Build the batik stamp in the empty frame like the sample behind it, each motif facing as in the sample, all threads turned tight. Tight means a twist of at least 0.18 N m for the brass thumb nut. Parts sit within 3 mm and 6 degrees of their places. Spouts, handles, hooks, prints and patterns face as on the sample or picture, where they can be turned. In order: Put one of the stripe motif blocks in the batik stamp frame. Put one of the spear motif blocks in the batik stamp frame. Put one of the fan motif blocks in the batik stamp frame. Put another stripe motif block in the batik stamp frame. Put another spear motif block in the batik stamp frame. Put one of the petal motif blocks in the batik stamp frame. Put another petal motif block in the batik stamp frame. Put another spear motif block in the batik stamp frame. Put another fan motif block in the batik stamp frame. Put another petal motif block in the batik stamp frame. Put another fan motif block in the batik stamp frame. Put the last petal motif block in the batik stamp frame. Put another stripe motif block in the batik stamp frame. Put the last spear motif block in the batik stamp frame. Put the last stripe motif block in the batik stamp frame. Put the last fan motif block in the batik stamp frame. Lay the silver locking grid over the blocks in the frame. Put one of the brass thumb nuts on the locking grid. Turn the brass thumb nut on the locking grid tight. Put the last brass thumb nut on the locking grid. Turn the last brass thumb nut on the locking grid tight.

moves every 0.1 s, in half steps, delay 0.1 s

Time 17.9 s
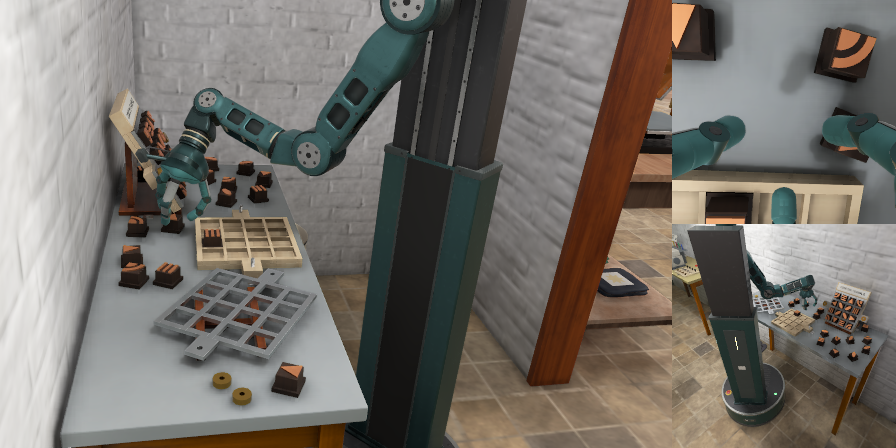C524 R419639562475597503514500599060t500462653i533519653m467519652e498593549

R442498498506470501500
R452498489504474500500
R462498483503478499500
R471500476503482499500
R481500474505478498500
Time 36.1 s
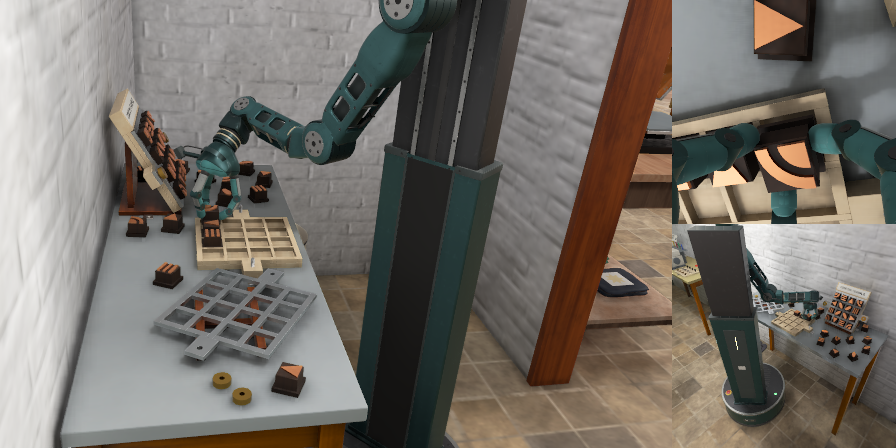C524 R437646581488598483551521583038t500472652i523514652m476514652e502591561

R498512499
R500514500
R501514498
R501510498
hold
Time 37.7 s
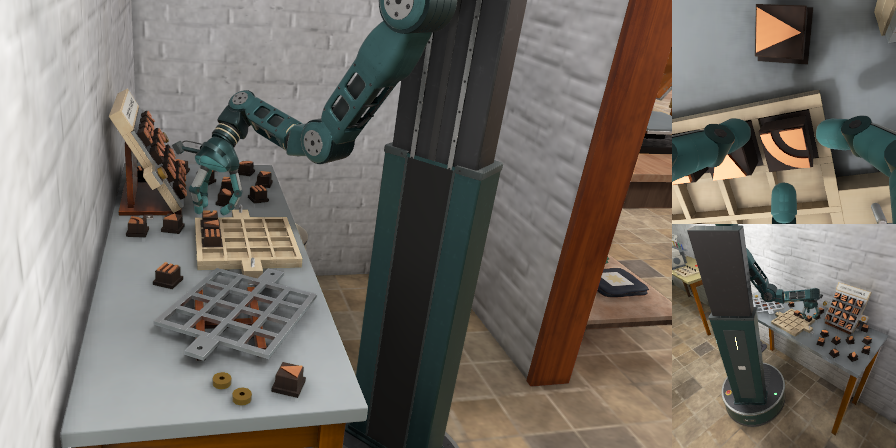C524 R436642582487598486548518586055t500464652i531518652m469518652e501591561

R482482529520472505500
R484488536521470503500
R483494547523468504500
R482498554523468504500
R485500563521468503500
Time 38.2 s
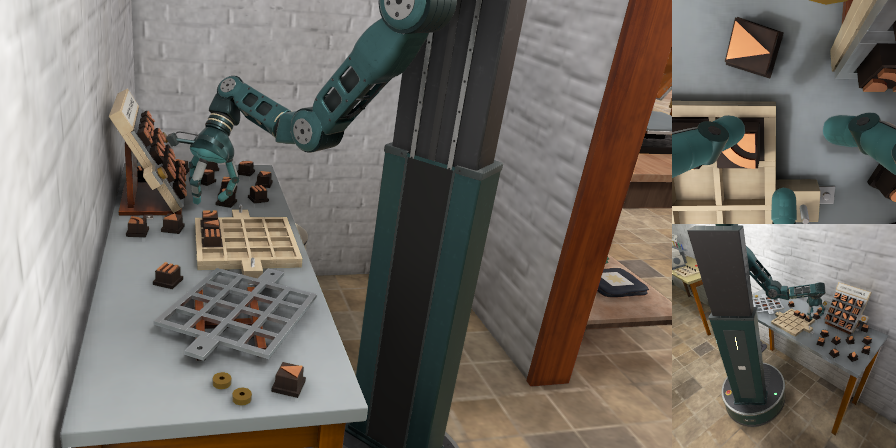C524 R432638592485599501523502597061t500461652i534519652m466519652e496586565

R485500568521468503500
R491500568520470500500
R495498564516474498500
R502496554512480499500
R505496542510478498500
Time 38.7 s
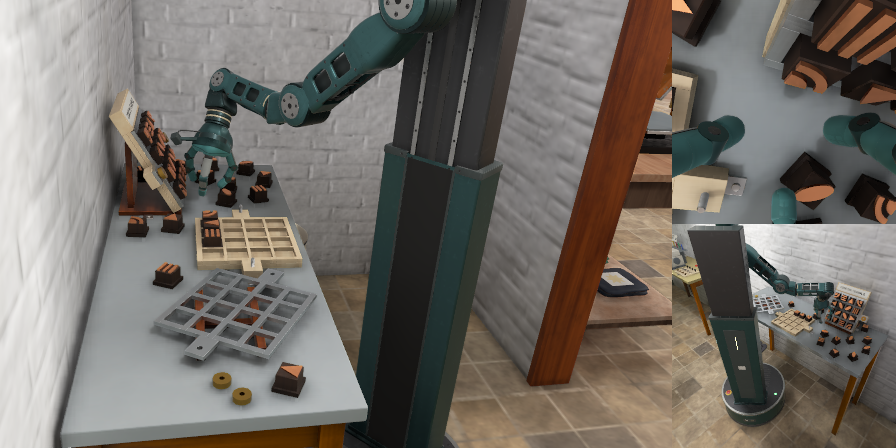C524 R429638609483598513498487599061t500461652i534519652m466519652e488576574

R505500524512452492500
R502500510517422488500
R498500499517406486500
R499500497517404486500
R499498497517402486500
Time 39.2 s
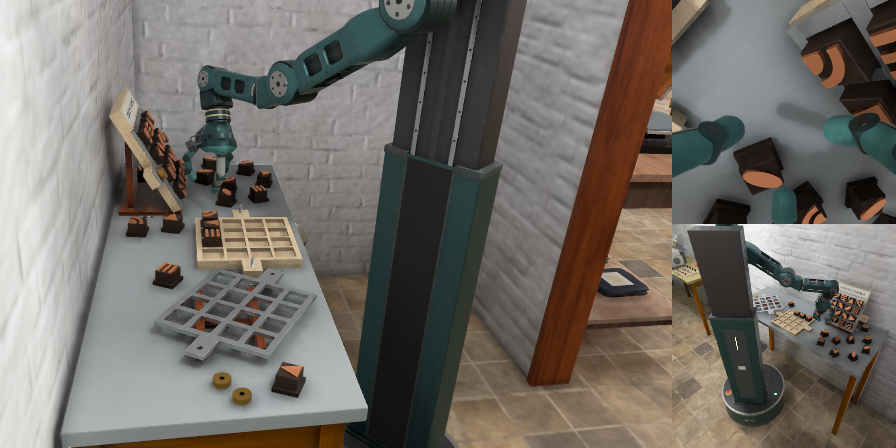C524 R430638613482597515444478580061t500461652i534519652m466519652e481566577

R501498498518402484500
R501498498518402484500
R500500500518404484500
R500502500518404484500
R502500501517408486500
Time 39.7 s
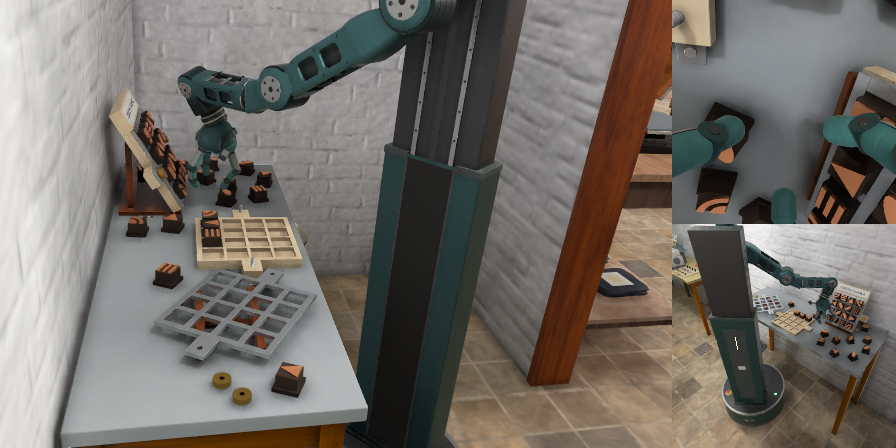C524 R430638613482597514402481505061t500461652i534519652m466519652e477567571

R509500515514434489500
R520498533508460493500
R536500551503472493500
R553504561501470492500
R570504564498468490500
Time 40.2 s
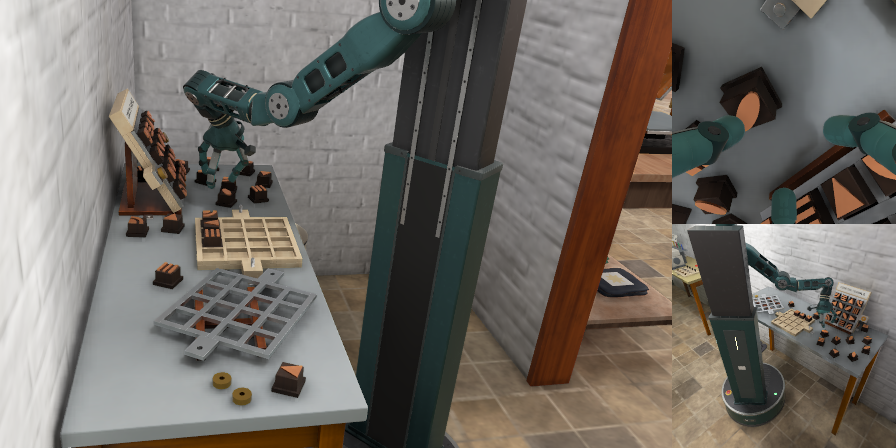C524 R435638621484598514410491457061t500461652i534519652m466519652e482575567

R578506560496466489500
R577506552493468490500
R571510541493472490500
R556516532494478493500
R540524523495484496500
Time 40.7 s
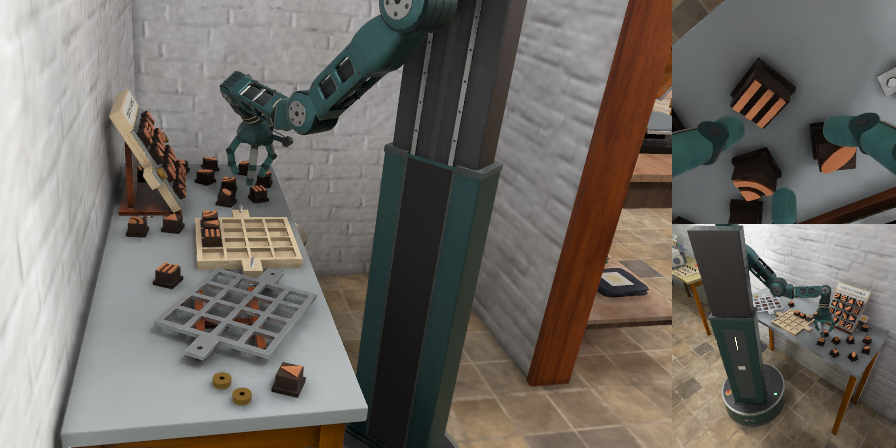C524 R454640634490599505425496435061t500461652i534519652m466519652e492580573

R523524513497492497500
R511518505
hold
R500502500500500500500
hold
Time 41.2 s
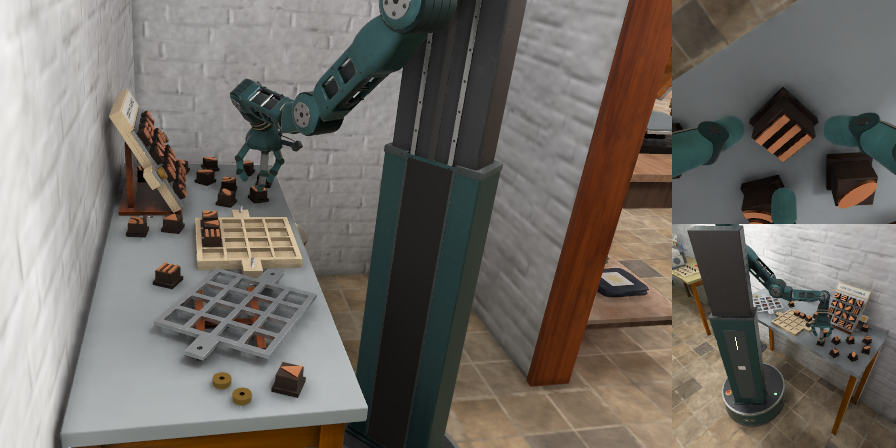C524 R458645637492600503428496431061t500461652i534519652m466519652e495580574

hold
R497510501500498500500t500503500i498499500m502499500
R493522501500496500500t500508500i493496500m507496500
R494530499t500512500i490494500m510494500
R497530501t500501500i498499500m501499500
R500524500t500505498i493496498m507496498
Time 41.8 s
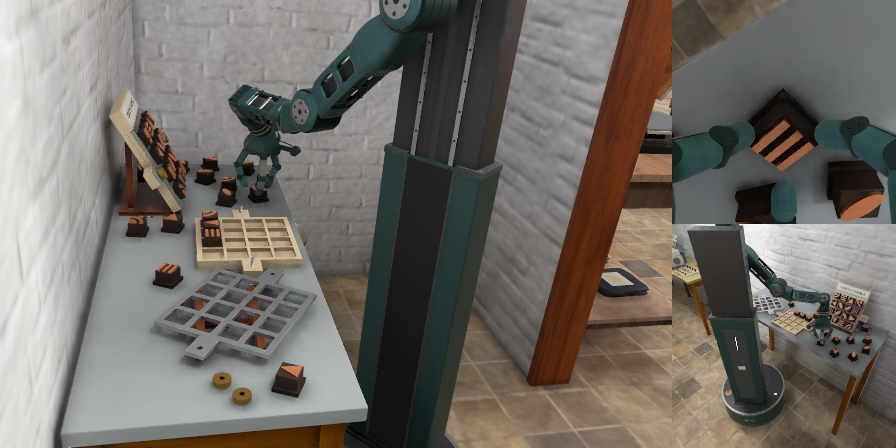C524 R457649637492600502429496429045t500470652i527515652m473516652e494579575

R500516500t500510497i488493496m512493496
R500508500t500515496i484491494m516490494
Rt500511497
hold
hold
R500494500t500509497i488493496m512493496
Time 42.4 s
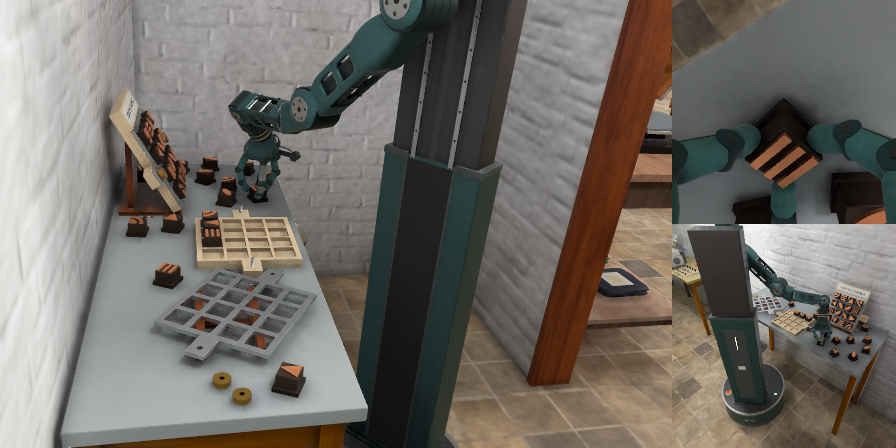C524 R458652637492600503429496429037t500473652i523514651m476514651e493578576

R501484498i489494496m511494496
R499464497500498500500t500508497
R499448493500496500500i490494496m510494496
R497444483500488500500
R496452470500480500500i490495496
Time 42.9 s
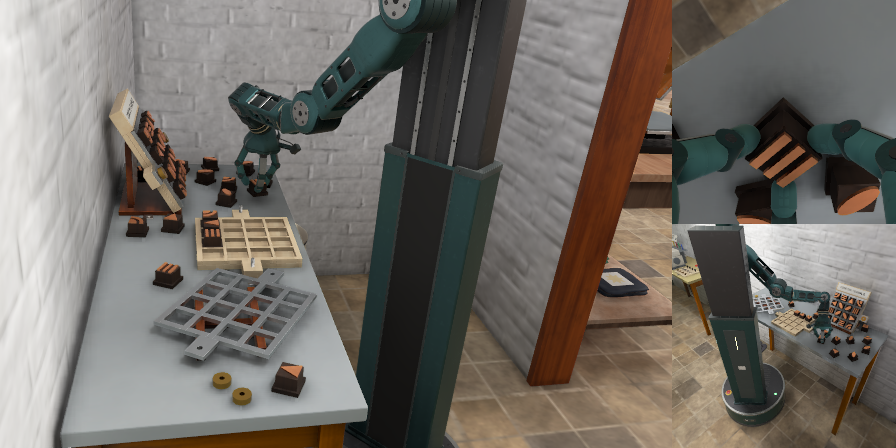C524 R457645636492600502430496428038t500473652i523514652m476514651e495580574

R495466458501470498500t500507497m510495496
R494478449499464497500
R492488444499462497500
R492492444500462500500
R492496444500460500500
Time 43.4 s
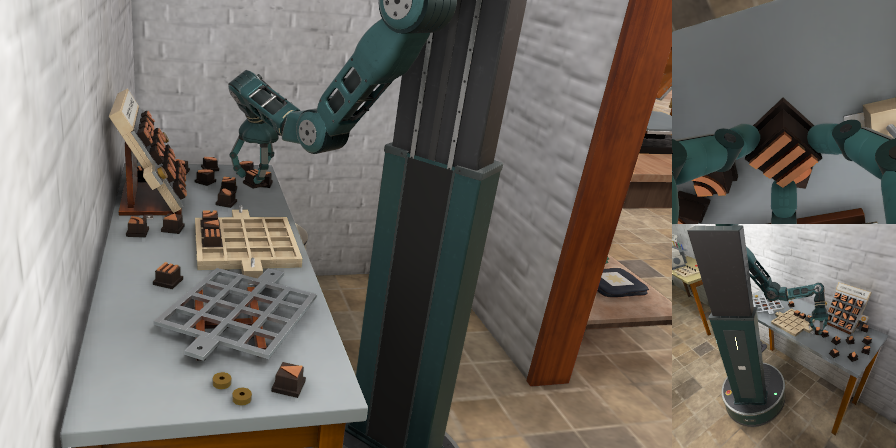C524 R456637626492600500451497413038t500473651i523514652m476514651e499588565

R492500446500460500500
R490500445498462499500
R491500443498462499500
R492500444500462500500
R492502444500460500500
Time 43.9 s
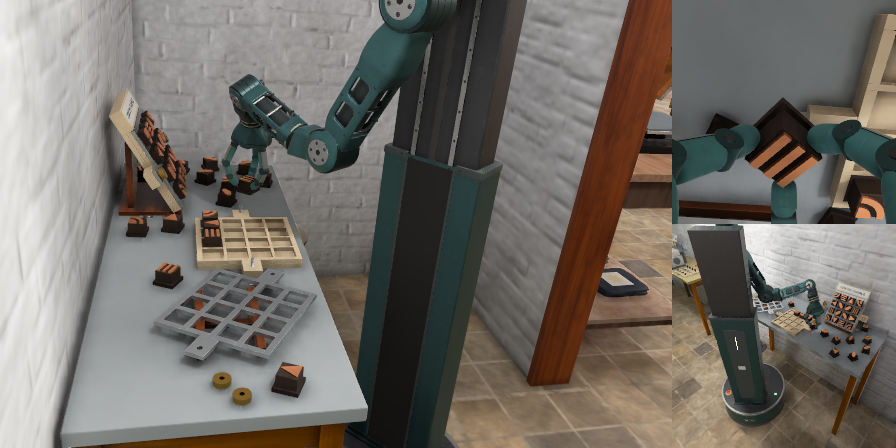C524 R454636611493600498484497401038t500473651i523514652m476514651e505594555

R492500446498460499500t500507498i491495497m509495497
R490500445497462501500
R492500446499462502500
R492500444499462502500
R493500447497464501500
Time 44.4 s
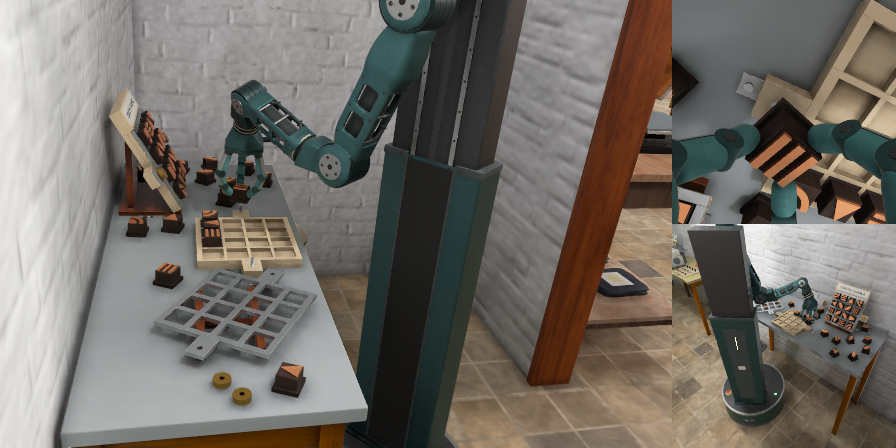C524 R451637597494600495518496402038t500473652i524514652m476514652e510598547

R494504451497466501500
R494510460499470502500
R495520467499476502500
R496530479497486501500
R499536488
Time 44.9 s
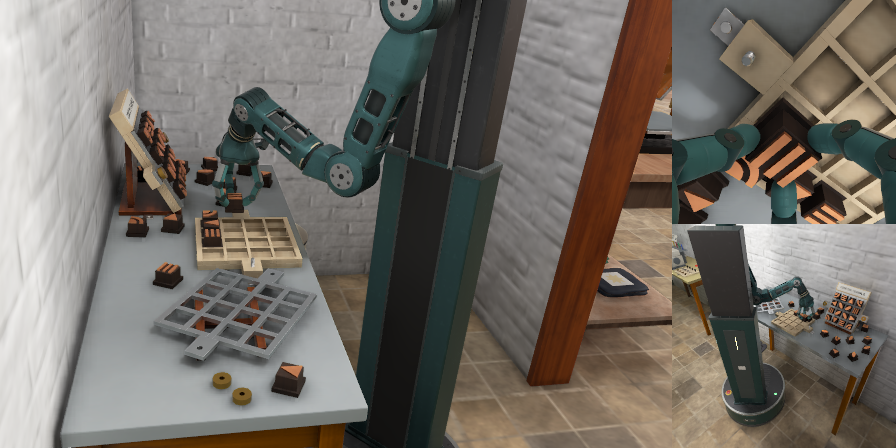C524 R450639585495600493545496411038t500473652i524514652m476514652e515600542

R499532497500498500500
R500522500
hold
R500502500
hold
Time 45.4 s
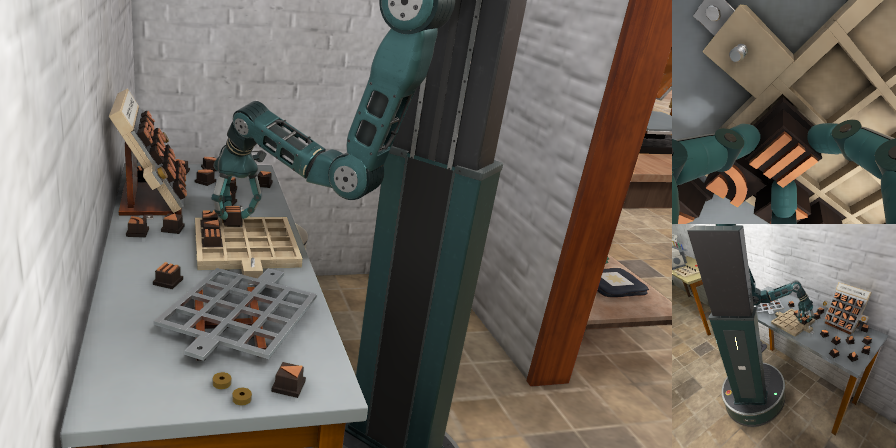C524 R449645584496600493548496412038t500473652i524514652m476514652e517601541

hold
R500500500500502500500
R498502499
R498508499500502500500
R500512500
R500516500
R500514500
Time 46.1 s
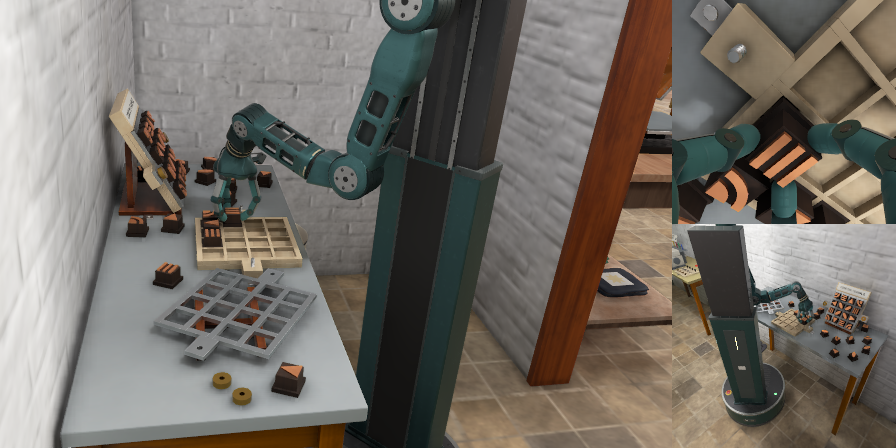C524 R449647584495600493547496412038t500473652i524514652m476514652e517601541

hold
Ri490496496
hold
Ri490496496
Rt500506498i493497497m507496497
R502502501t500502499i498499499m502499499
R502500501t500499500i501500500m499500500
R502498501t500498500i501501500m499501500
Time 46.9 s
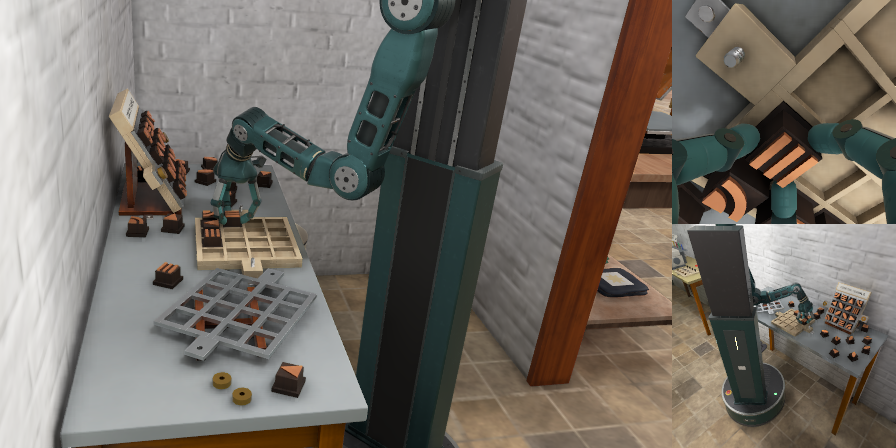C524 R449649584495600492547496412039t500472652i524514652m475514652e517601541

R502494501t500498500i502501500m499501500
R500486500t500498500i502501500m498501500
R501478498t500495500i505503500m495503500
R501468492500498500500t500492500i507504500m493504500
R507464479500494500500i507504501
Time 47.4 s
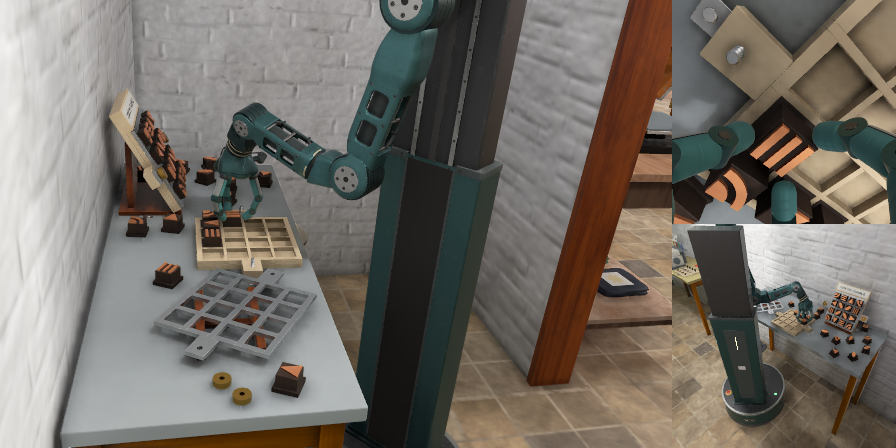C524 R450645584495600493547496412048t500467652i528516652m472516652e517601541

R514474454502488501500
R523486429502484501500t500498501
R531494407502478501500
R536498396502476501500
R539500390502474501500m499500501
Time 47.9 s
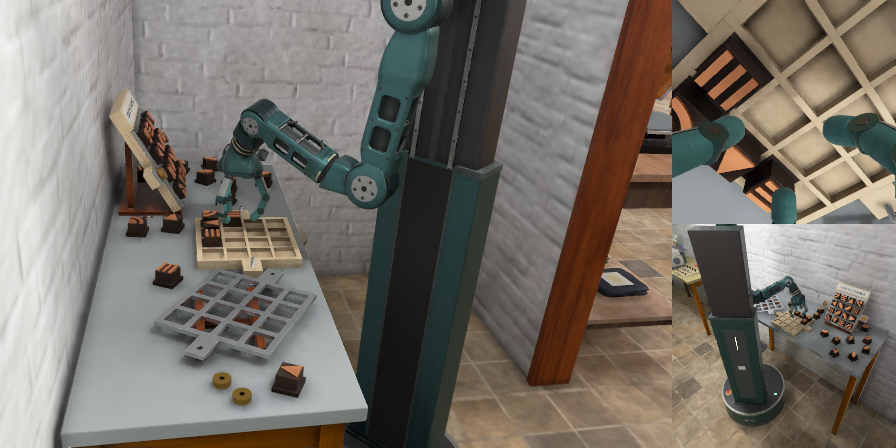C524 R455640567496600494559498419060t500461653i533519653m467519652e525602535

R537500389500474500500
R537502389500472500500
R535502389500472500500
R537500389502474501500
R537500389503474499500
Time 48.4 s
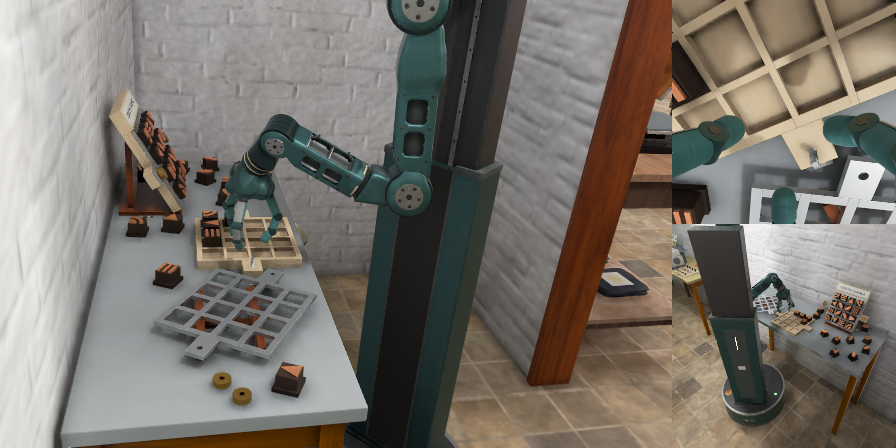C524 R464640539496600495576500435061t500461653i533519653m466520653e542603531

R537502389501474498500
R535500389500472500500
R536500387500472500500
R536500387501474498500
R536502387501474498500
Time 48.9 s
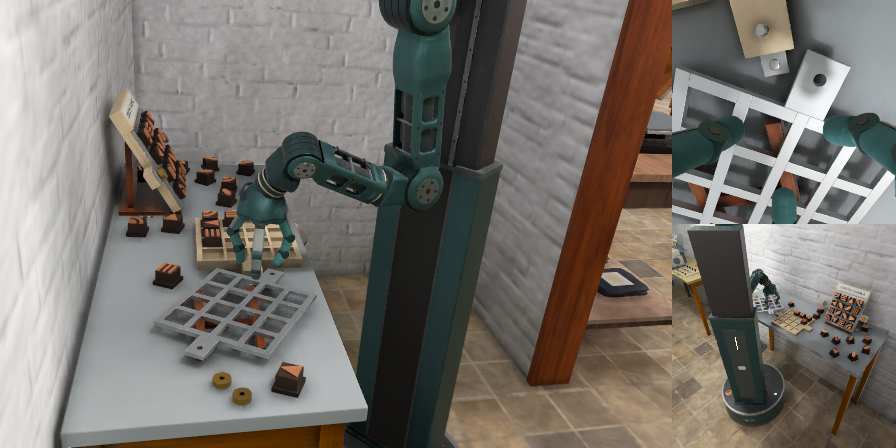C524 R474640511497600497589502455061t500461653i533519653m466520653e546602538

R535502389499474497500
R534500386499474497500
R536500387501474498500
R536500387501474498500
R536500387501472498500
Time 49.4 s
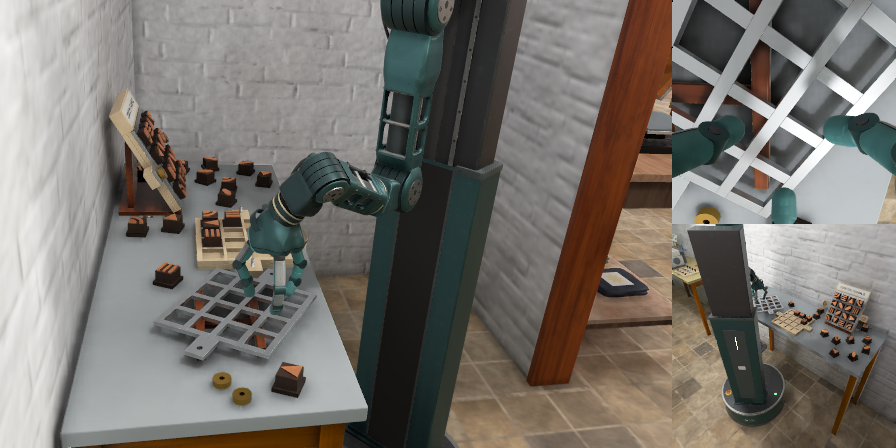C524 R484640483498600499597502477061t500461653i533519653m466520653e536603534

R536500387501472498500
R536500391501474498500
R531502402499478497500
R528504414499480497500
R521510433499484497500
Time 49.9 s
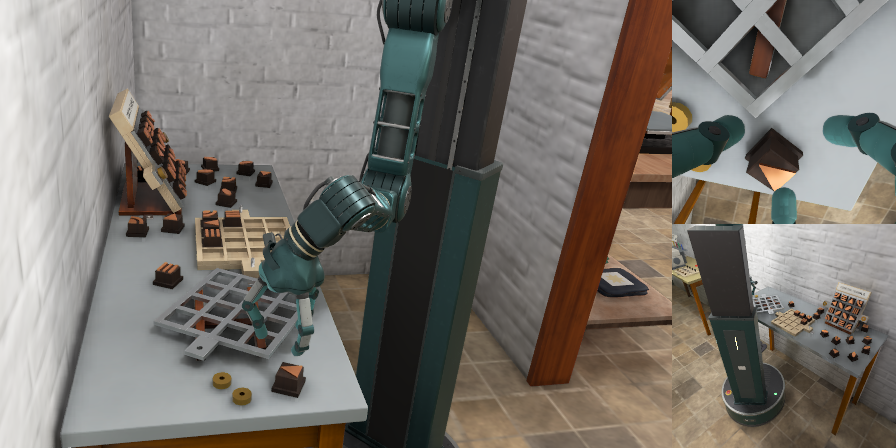C524 R492641455500600500600500499061t500461653i533519653m466520653e530602517

R516516450500488500500
R510520474
R505516489498496499500
R501510498
hold
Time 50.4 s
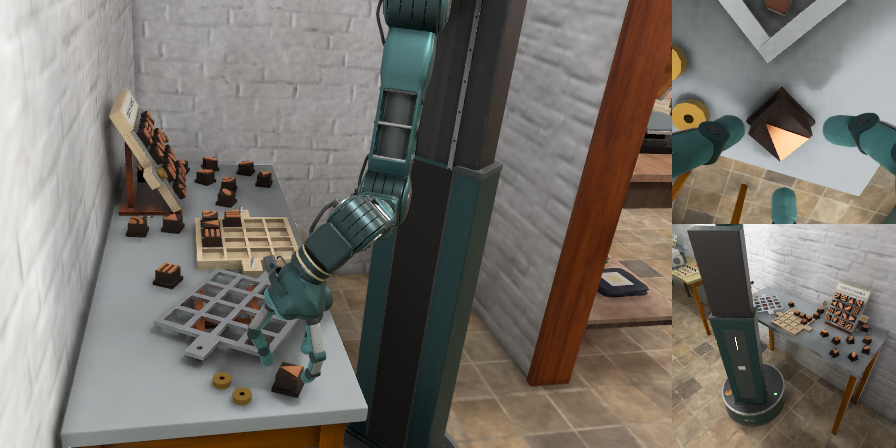C524 R496645446500600500600500507061t500461653i533519653m466520653e529600510

hold
hold
R498510499500504500500t500506500i495497500m506497500
R496522500500506500500t500512500i490494500m510494500
R496528500t500504499i496498499m504497499
R498530499500502500500t500508498i490494497m510494497
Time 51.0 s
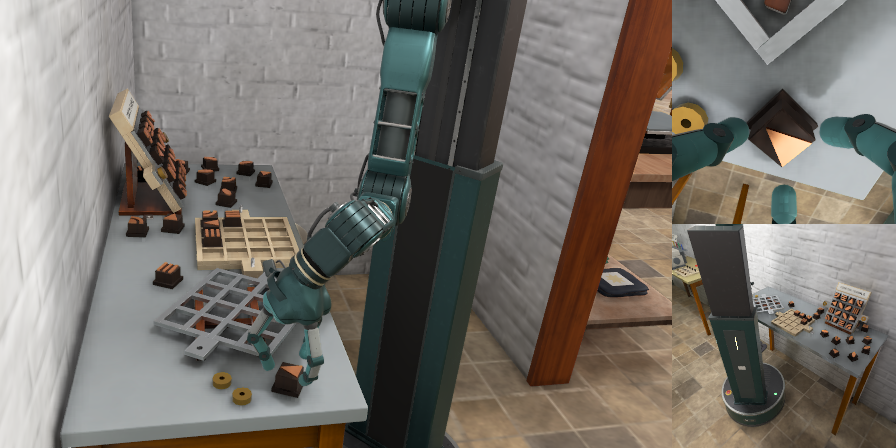C524 R495647446500600500600500505051t500467653i530517653m470517653e529600510

R500524500t500504500i497498500m504498500
R500516500t500503499i497498499m503498499
R500508500t500505498i493496497m507496497
Rt500510496i487492494m513492494
hold
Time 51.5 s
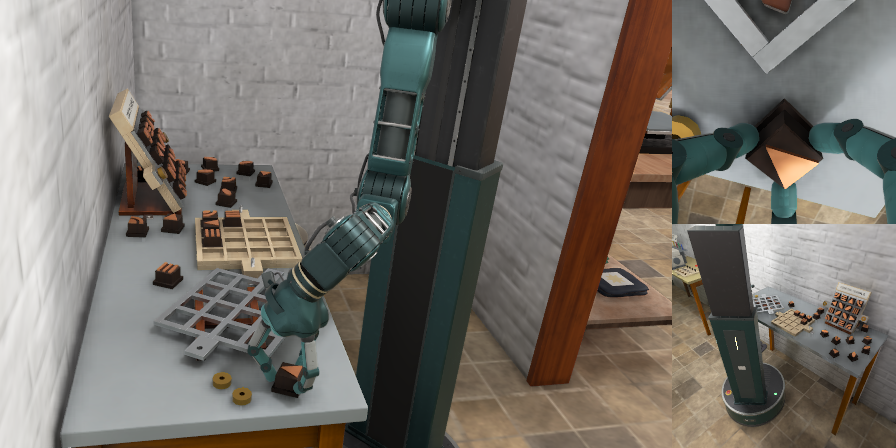C524 R495652446500600500600500504039t500472652i524514651m476514652e529600511

Rm513493495
Rm512493495
R500494500t500508498i489494496m511494496
R500482500t500507497i490494496m510494496
R499462502t500507498i490495497
R498446510500502500500i491495497m510495496
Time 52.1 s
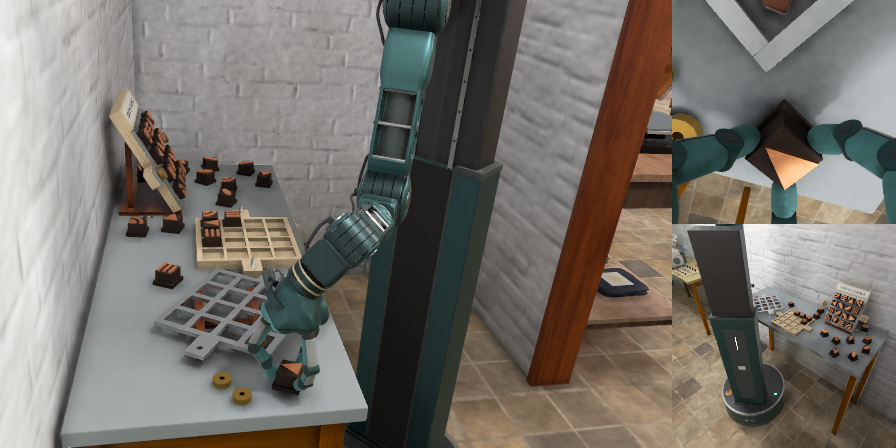C524 R495650446500600500600500504038t500473651i523514651m476514651e529600511

R492444532500508500500t500506498
R487450558500514500500i491495497
R480464583502518501500m509495497
R476478601502522501500
R474490611500526500500
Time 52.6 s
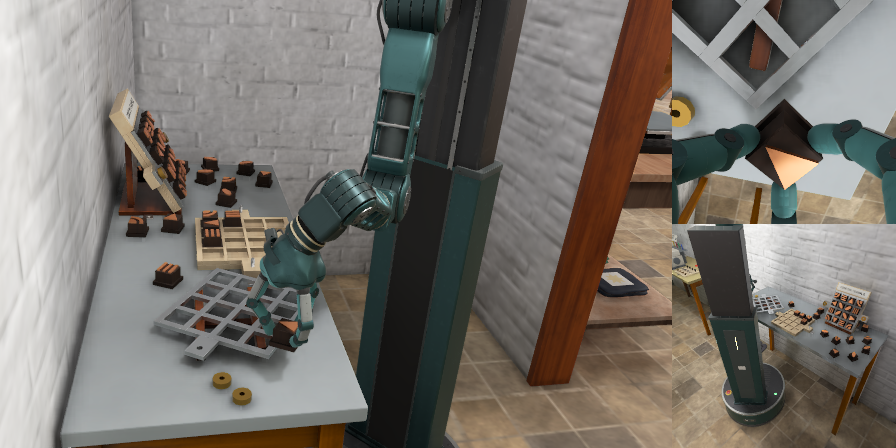C524 R492638459500600500600500494038t500473652i524514651m476514651e529601516

R473496613500526500500
R473500613502526501500
R474500611502526501500
R474500611502526501500
R474500611502524501500i494498498m510495496
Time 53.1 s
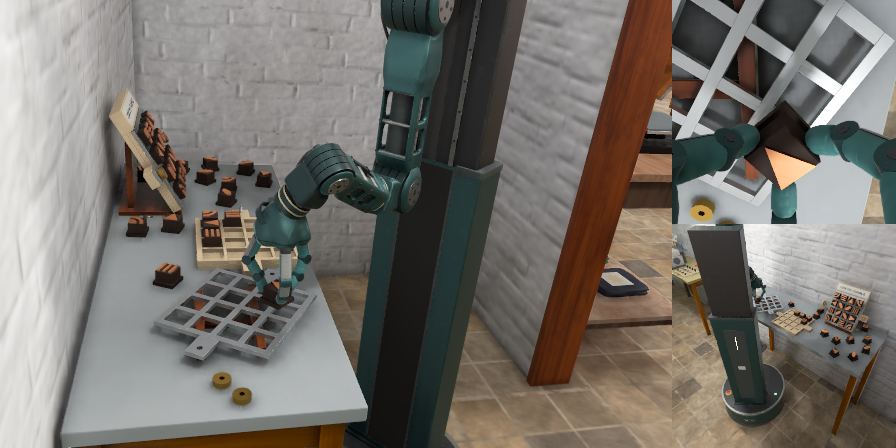C524 R485637488500600499596500471037t500472652i522513651m476514652e535603533

R474500611502524501500
R474500611502526501500
R472500610502526501500
R471500612502526501500i494498498
R471500612502526501500i494498498
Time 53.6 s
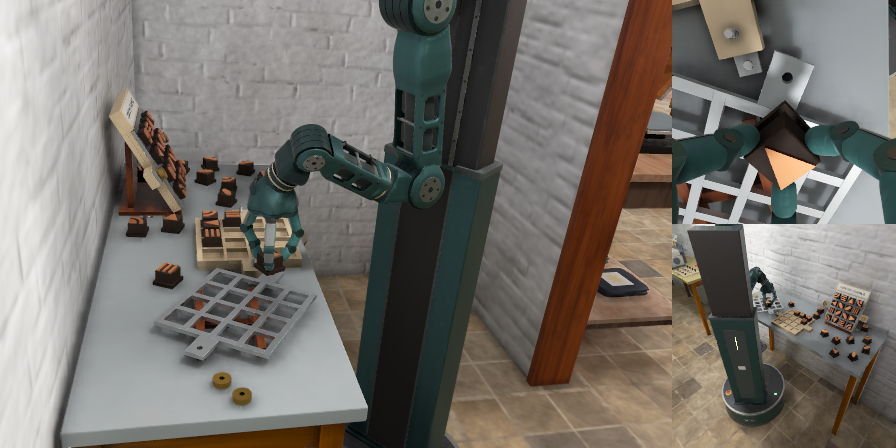C524 R478637517500600499587499450037t500472652i522513651m476514652e547602539

R471502612502526501500i494498498
R471502612502524501500i494498498
R471500612502524501500i494498498
R471500612502526501500i494498498m510494496
R471500614502526501500i494498498
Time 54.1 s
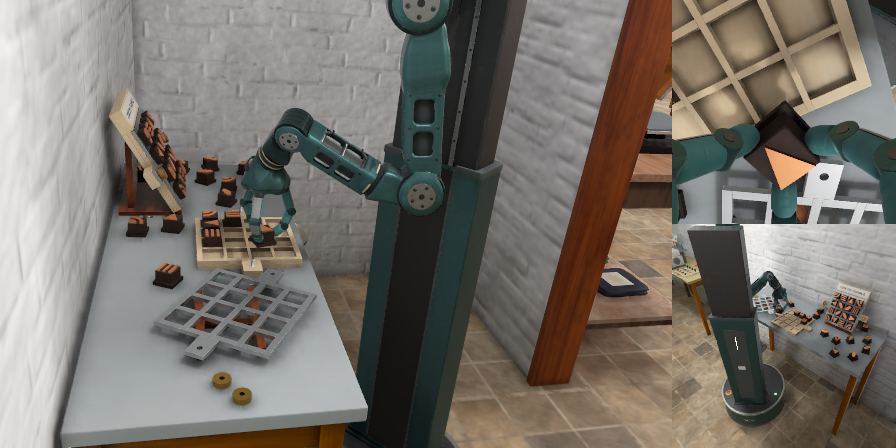C524 R472637546500600499573499432037t500472652i522513651m476514652e547602531

R471500614502526501500i494498498
R469498613502524501500i494498498
R470500609503524499500i494499498
R474502602503522499500i494499498m510493496
R479508585502520501500i494499498m509493496
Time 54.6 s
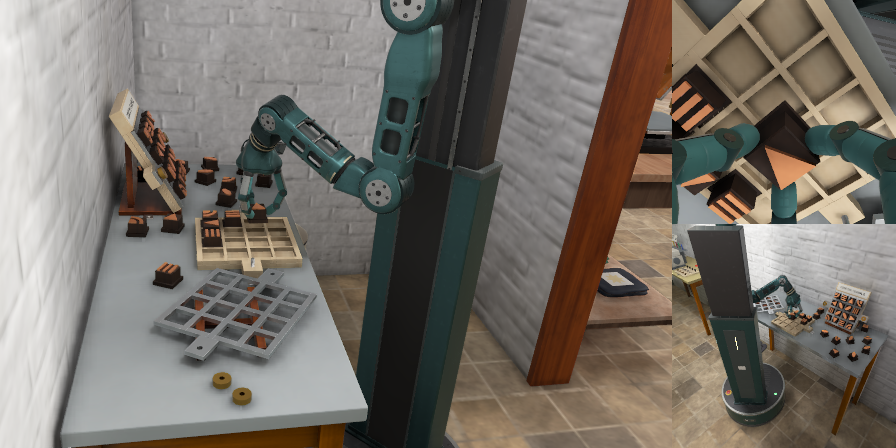C524 R465637574500600499556499417037t500472652i522513651m476514652e532603532

R481516566502516501500i494499498m509493496
R488530541502510501500i494499498m509493496
R493536521i494499498m509493496
R499532506i494499498m509493496
R500522500i494499498m510493496
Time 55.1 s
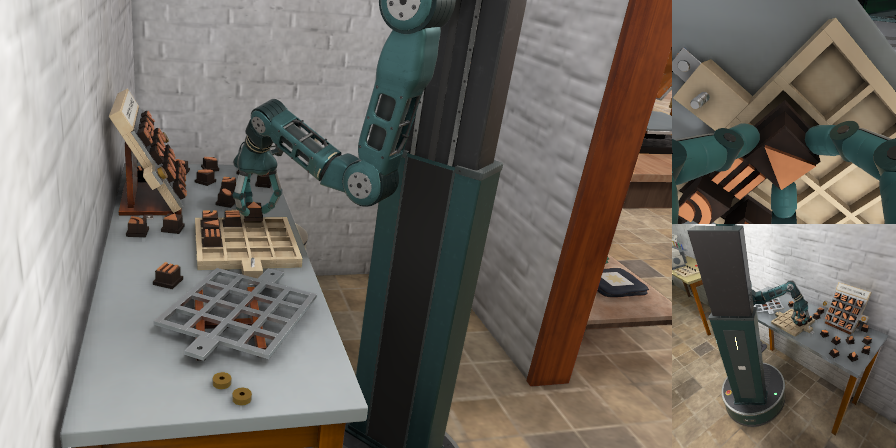C524 R461643587500600499548499412037t500472652i522513651m476514652e524602538

Ri494499498m510493496
R500504500i494499498m510493496
R500500500i494499498m510492496
Ri494499498m510492496
Ri494499498m510492496
R502500501500494500500i494499498m510492496
R503502499500488500500i494499498m510492496
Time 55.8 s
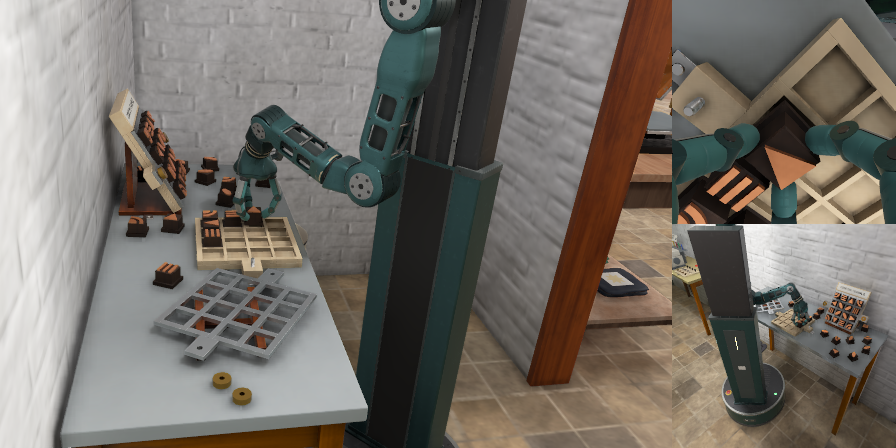C524 R462646587500600500548500412037t500472652i522513651m476514652e525602537

R503508499500490500500i494499498m510492495
R500512500i495499498m510492495
R500516500i495499498m510492495
R500514500i495499498m509492496
Ri495499498m509492496
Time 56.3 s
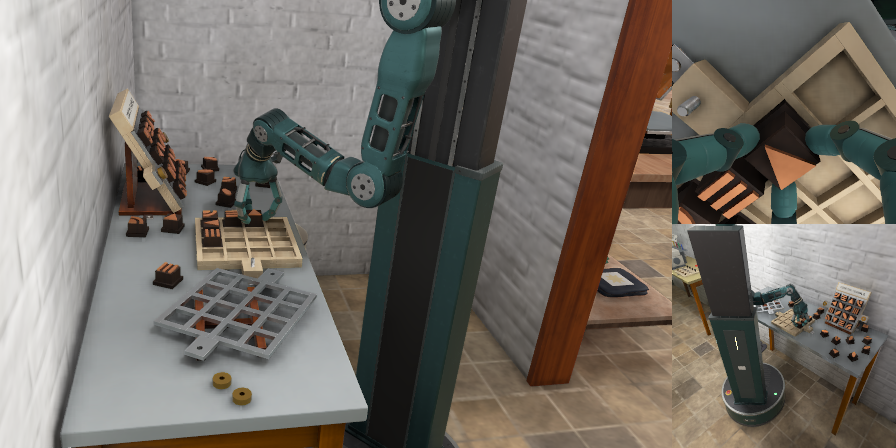C524 R462648587500600500553500415037t500472652i522513651m476514651e526602537

Ri495499498m508493496
R500502500i495500499m509492496
Ri495500499m509492496
R500502500t500505498i496500499m507494497
Rt500502499i499500499m503498499
R502500501t500499500i501500500m499500500
R501498503t500499500m499501500
R501494503t500498500i502501500m499501500
R500486500t500498500i502501500m498501500
